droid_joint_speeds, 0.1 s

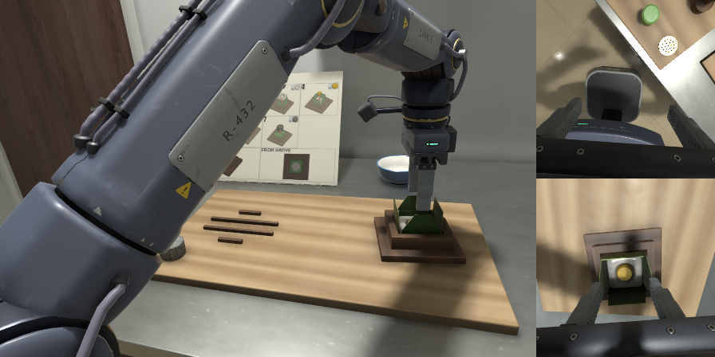R joints 71 34 2 55 -8 73 -123, 227 -745 113, -1 0 -100, 81 -58 -1, 59. L joints -49 33 -1 84 -13 78 52, 370 -73 251, 0 0 -100, 0 -100 0, 110. Torso joints 524. Base. Camera -170 -294 403, 84 -37 -40, -44 -89 -9

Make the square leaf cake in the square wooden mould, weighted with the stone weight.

[0.06, -0.02, 0.04, 0.04, 0.07, -0.07, -0.05, 0.21, 0.00, 0.00, 0.00, 0.00, 0.00, 0.00, 0.00, 0.00, 0.000, 0.000, 0.000, 0.00]
